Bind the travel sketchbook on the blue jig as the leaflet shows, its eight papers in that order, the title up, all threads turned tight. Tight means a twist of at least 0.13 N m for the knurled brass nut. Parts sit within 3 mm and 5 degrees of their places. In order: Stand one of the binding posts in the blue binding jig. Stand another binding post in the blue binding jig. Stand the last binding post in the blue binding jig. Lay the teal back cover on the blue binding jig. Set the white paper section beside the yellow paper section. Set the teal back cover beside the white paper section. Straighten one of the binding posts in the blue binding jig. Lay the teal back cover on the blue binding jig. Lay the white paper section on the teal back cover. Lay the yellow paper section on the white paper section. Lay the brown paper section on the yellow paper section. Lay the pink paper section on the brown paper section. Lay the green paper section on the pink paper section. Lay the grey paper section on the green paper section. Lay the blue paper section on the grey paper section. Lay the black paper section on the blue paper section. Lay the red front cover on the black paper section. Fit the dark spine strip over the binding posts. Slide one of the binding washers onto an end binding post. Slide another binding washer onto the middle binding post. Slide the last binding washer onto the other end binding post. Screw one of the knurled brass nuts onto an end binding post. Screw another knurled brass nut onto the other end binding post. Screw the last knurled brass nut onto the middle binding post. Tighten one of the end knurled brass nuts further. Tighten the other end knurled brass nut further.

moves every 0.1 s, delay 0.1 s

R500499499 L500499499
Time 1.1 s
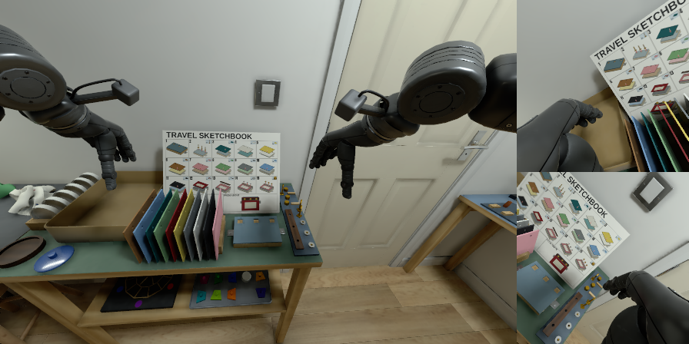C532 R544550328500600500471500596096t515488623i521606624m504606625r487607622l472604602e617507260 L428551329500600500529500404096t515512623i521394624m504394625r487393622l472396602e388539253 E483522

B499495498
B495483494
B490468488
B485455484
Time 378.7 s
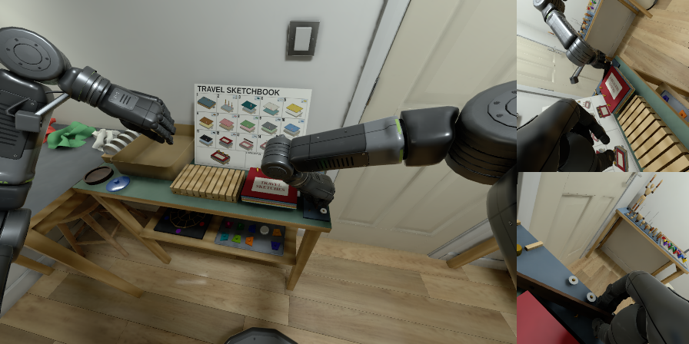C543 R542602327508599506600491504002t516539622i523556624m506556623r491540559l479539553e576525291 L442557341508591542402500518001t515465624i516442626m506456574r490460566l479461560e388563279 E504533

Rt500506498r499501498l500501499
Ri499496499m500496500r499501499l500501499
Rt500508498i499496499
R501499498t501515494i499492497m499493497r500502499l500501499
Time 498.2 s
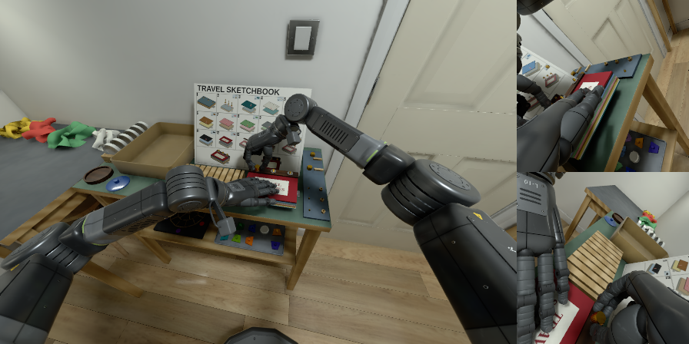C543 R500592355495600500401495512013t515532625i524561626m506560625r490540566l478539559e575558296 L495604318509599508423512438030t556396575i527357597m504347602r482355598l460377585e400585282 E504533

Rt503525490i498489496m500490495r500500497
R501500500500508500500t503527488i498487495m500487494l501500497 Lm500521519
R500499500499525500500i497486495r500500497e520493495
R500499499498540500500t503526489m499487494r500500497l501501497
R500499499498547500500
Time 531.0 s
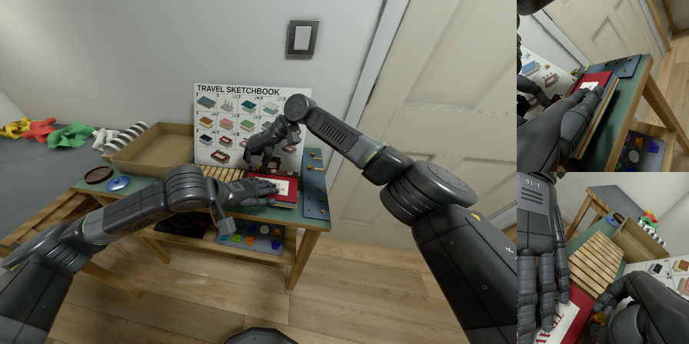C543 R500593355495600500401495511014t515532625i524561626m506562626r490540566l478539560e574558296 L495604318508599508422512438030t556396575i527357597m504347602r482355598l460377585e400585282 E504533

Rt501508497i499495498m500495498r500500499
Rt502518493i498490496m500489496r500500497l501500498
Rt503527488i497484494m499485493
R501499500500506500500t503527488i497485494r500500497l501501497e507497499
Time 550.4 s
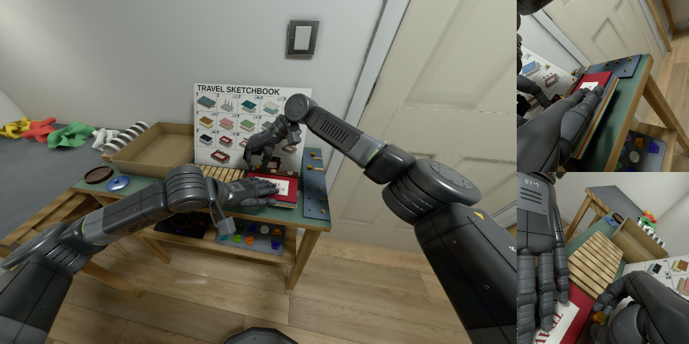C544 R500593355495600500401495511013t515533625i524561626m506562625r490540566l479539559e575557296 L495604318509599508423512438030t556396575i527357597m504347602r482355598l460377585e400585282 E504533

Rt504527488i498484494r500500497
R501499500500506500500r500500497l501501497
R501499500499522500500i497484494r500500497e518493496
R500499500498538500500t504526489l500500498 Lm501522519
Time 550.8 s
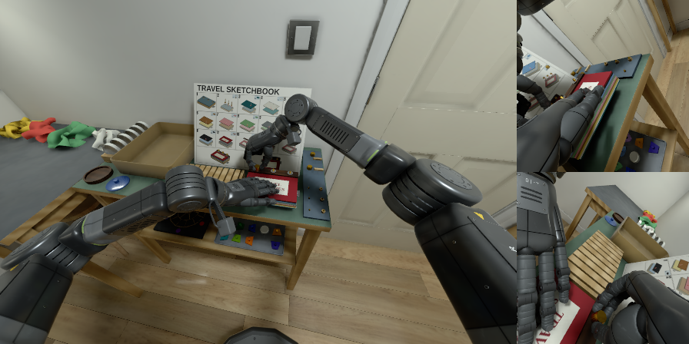C544 R501593355495600500401495513009t514535624i525559625m505560624r490540562l479539556e575557296 L495604318509599508423512438030t556396575i527357597m504347602r482355598l460377585e400585282 E504533

R500499499498546500500r500500497l500500498
R500499499498547500500
R500499500498547500500t508526489m501487494r500501497l500501498e505486499
R501499501498549500500
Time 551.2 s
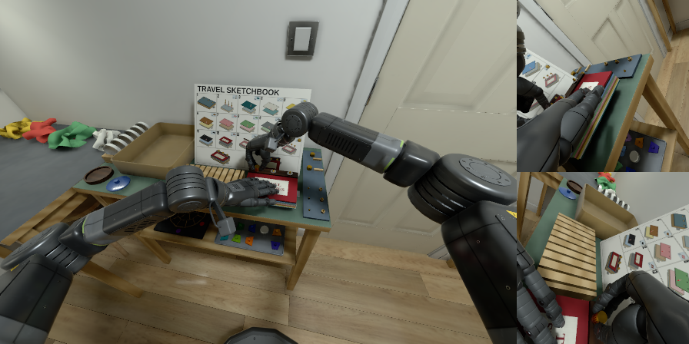C543 R500593355496600500421497561008t509536623i524558625m505561625r490540559l479540553e584552294 L495604319509599508423512438030t556396575i527357597m504346602r482355598l460377585e400586282 E504533

R502498502498543501500t513525489i497489495m500484492r500501498l500501498
R502498501499527500500t515525489m498484493r500501499
Rt518525489l500501499
hold
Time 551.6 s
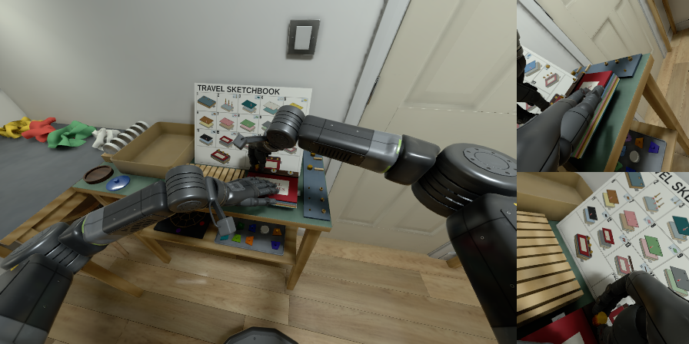C544 R500593355495600500462498592007t505537622i523556624m507561625r490541557l478541551e582548294 L495604318509599508423512438030t556396575i527357597m505346602r482355598l460377585e400585282 E504533

Rt519525489i497488495r499501499 Lm499523520
hold
hold
Rt519526488i497486494m500487493 Lm500522519
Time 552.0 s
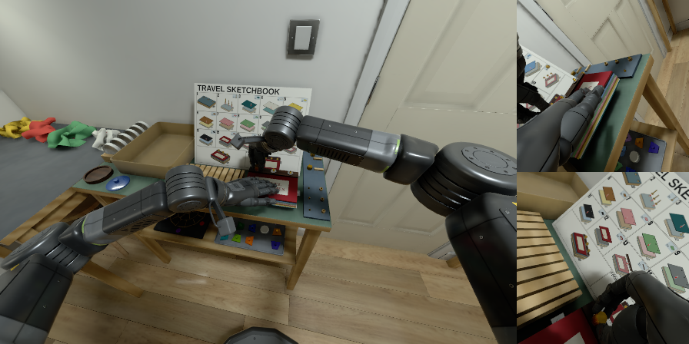C544 R500593355495600500463498593007t507536623i524557625m505560625r490542556l478542551e582548294 L495604318509599508423512438030t556396575i527357597m504346602r482355598l460377585e400585282 E504533

Lm500522518
hold
hold
Lm500522518
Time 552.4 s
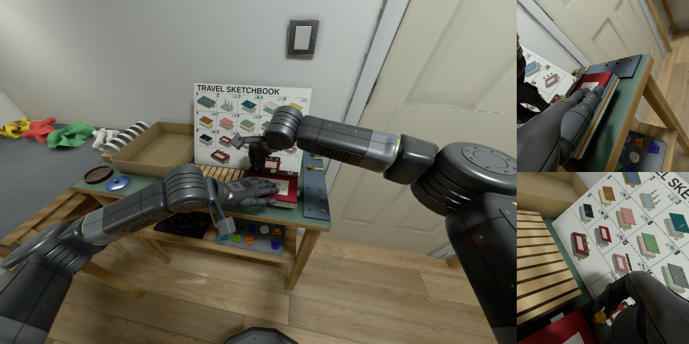C544 R500593355495600500463498593008t510536623i524558625m505559624r490542556l478542551e582548294 L495604318509599509423512438030t556396575i527357597m504347602r482355598l460377585e400585282 E504533

Rt518527487i496484493m500488494
hold
hold
hold
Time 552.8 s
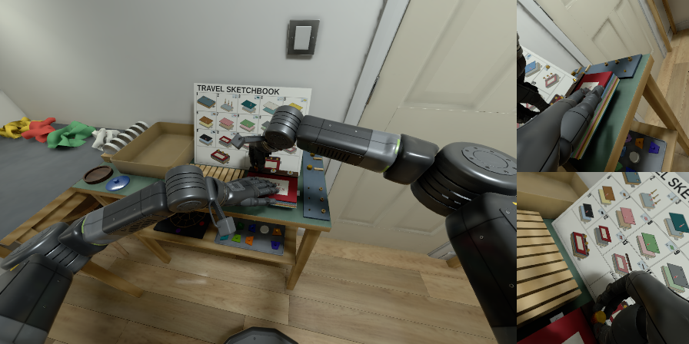C544 R500593355496600500463498593009t512535623i523560625m505558624r490542556l478542551e582548294 L495604318509599509423512438030t556396575i527357597m504347602r482355598l460377585e400585282 E504533

hold
Lm500521518
hold
Rt513528487m500490495
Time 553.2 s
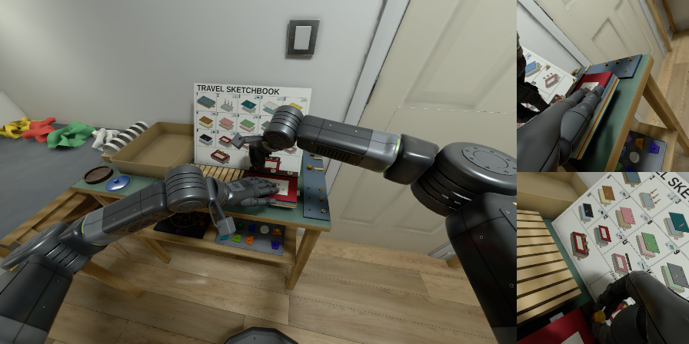C544 R500593355495600500463498593009t514535623i523560625m505558624r490542556l478542551e582548294 L495604318509599509423512438030t556396575i527357597m504347602r482355598l460377585e400585282 E504533

hold
Rt506524490i498484494m500491496 Lm500521518
Rt495505498i500494498m500496498
Rt492483507i501503501m500502501
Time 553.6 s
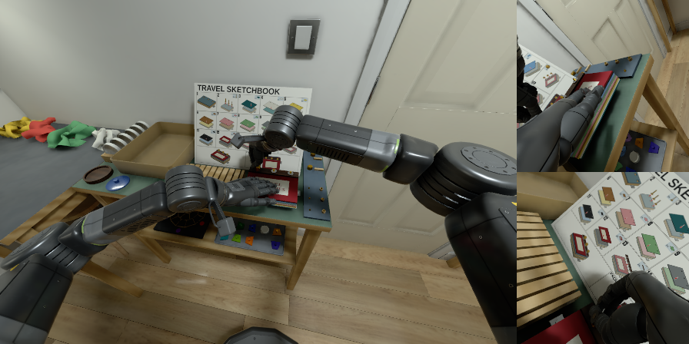C544 R500593355495600500463498593000t529552617i522557624m505556623r490542556l478542551e582548294 L495604318509599508422512438030t556396575i527357597m505346602r482355598l460377585e400585281 E504533

Rt492482507i500504501m500503501
Rt488484507i501502501m501503502r500499505l500498504
Rt487491505m501502501r500498510l501497509 Lm499522518
Ri501500500 Lm499522518
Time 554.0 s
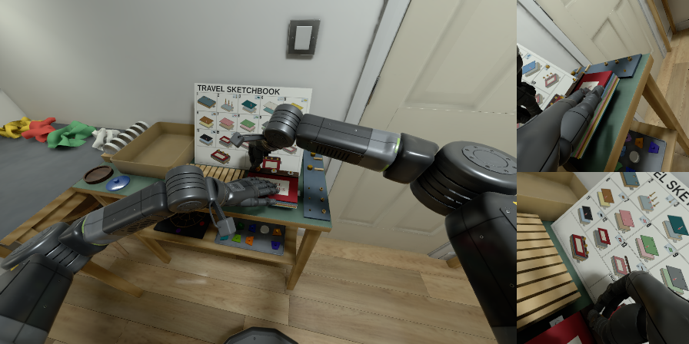C544 R500592355495600500464498593003t526542621i523560625m506560625r490542557l478541552e582547294 L495604318509599508422512438030t556396575i527357597m505346602r482355598l460377585e400585282 E504533

Rt493504499i500497499m500497499
Rt498514495i499494498m500493498r500500499l500501499
Rt500522491i498490497m499490496r500500497l501500497
Rt500523491l501500497
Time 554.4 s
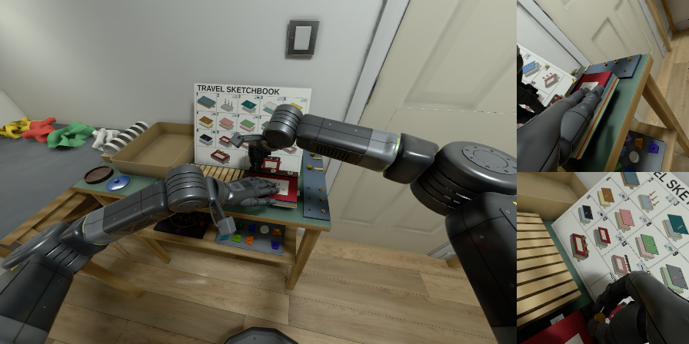C543 R500592355495600500464498593009t521536625i524559625m506561626r490540565l478539559e582548295 L495604318509599508422512438030t556396575i527357597m504347602r482355598l460377585e400585282 E504533

R502502500499514500500t500522491r500500497l501501497
R502502500498533500500r500500497l501501497
R502501501497548500500m500490496
R503501501497554499500t499518492i499493497m500489495r500501497l500500498 Lm500522519
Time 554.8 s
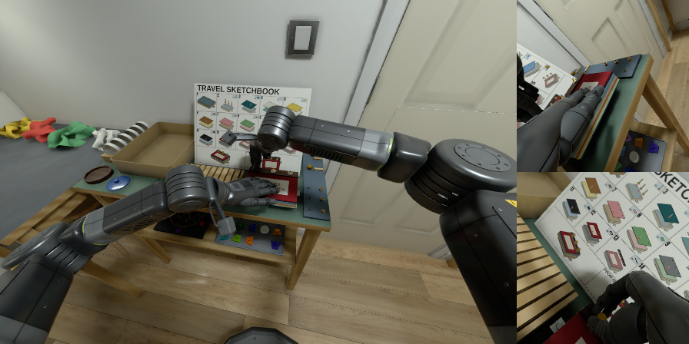C543 R499592355494600500487499599005t523539623i523557625m505561626r490540561l479540555e579547295 L495604318509599508422512438030t556396575i527357597m504347602r482355598l460377585e400585282 E504533

R504502500497555499500t493513494i499493497l500500498
R503502498497554499500i499492497m500489495r500501497l500500498e449496504
R503502497498540499500l500501498
R503501496498521499500r500501498
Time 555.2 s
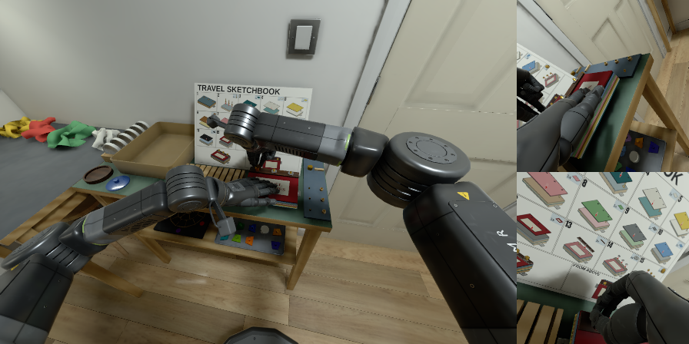C544 R500592356494600500554503584000t524547620i523556625m506559625r490541558l479540552e563545297 L495604318509599508422512438030t556396575i527357597m505346601r482355598l460377585e400585282 E504533

hold
R503502496r500501499l500501499
Rr500501499
R501499499500500500500
hold
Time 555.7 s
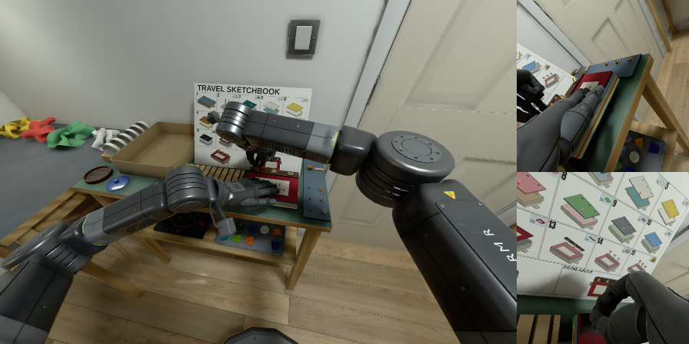C544 R500592356494600500562503578000t524546621i523556625m507560625r490542556l478541551e557545297 L495604318509599508422512438030t556396575i527357597m505346602r482355598l460377585e400585281 E504533

Rt494510496
Lm499523519
hold
R501499499500500500500t494510496
hold
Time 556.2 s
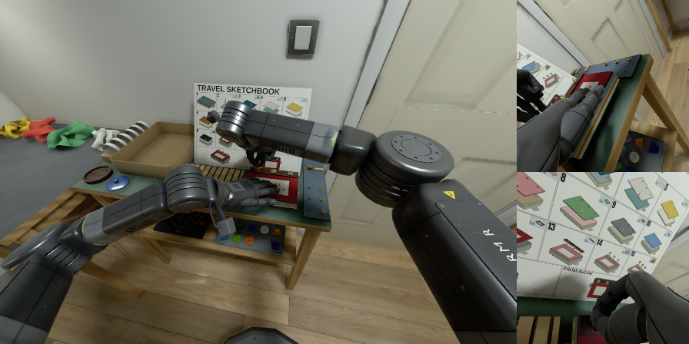C544 R500592356494600501562503578000t524547621i523556625m507558625r490543556l478542551e557544297 L495604318509599508422512438030t556396575i527357597m504347602r482355598l460377585e400585281 E504533

hold
Rt495510495m499491496 Lm499522519
R501499499500500500500t495509495
hold
Ri499493497
Rt495509495
hold
Rt495506496i499495498m500494497l500500501
Rt494495500i500502500m500500499r500500503l501498502
Rt493482503i501511502m500509501r500498508l501498504
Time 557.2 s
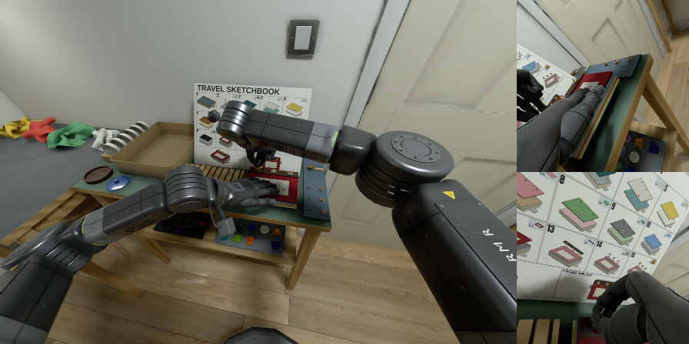C544 R500592357494600502562503578000t522546620i523556624m506556624r490543556l478542551e557545297 L495604318509599508422512438030t556396575i527357597m504346602r482355598l460377585e400585282 E504533

Rt493477504i501514502m500512501r500498506l501498507
Rt492476504m500511501
Rt493482502i500504500m500505500r500500502
Rt498495501r500500502l500500502
